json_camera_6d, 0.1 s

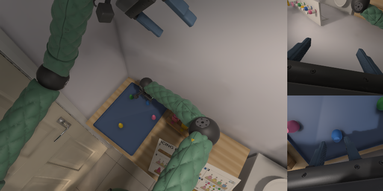R 30 33 1241, 6 50 87, -70 -60 39, 43. L 62 -157 381, 76 46 45, -44 -14 89, 110. Base. Camera 1169, -6 -49 -87
{"right": {"position": [0.030, 0.033, 1.241], "rotation": [-0.716, 0.627, -0.307, -0.695, -0.601, 0.394], "gripper": 0.043}, "left": {"position": [0.062, -0.157, 0.381], "rotation": [-0.471, 0.876, -0.099, -0.440, -0.137, 0.887], "gripper": 0.110}, "base": [0.000, 0.000, 0.000]}

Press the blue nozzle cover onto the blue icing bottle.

{"right": {"position": [0.028, 0.032, 1.245], "rotation": [-0.679, 0.657, -0.328, -0.732, -0.568, 0.377], "gripper": 0.043}, "left": {"position": [0.063, -0.157, 0.380], "rotation": [-0.471, 0.876, -0.098, -0.441, -0.137, 0.887], "gripper": 0.110}, "base": [0.000, 0.000, 0.000]}
